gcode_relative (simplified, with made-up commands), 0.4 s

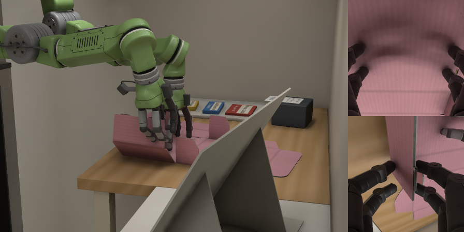R 609 -167 95, 12 33 -94, 7 94 34, 23, tips 19 -21 147, 18 18 147, -18 16 147, -18 -22 147. L 565 25 16, 1 0 -100, 9 100 0, 114, tips 19 65 147, 18 -65 147, -18 -65 147, -18 65 147. Base. Camera 1074 -1336 464, -34 91 -25, 94 35 0

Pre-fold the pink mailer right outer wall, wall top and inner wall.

T1 G91 G1 X32.8 Y-2.7 Z2.5 A-3.3 B-2.7 C-0.9 S13.4
T1 M100 (thumb) 0.0 -0.8 -0.9
T1 M100 (index) 0.0 -5.7 0.1
T1 M100 (middle) 0.0 -5.7 0.1
T1 M100 (ring) 0.0 5.7 0.1
T2 G91 G1 X0.0 Y0.0 Z0.0 A0.0 B0.0 C0.0 S118.2
T2 M100 (thumb) -0.5 0.5 -1.2
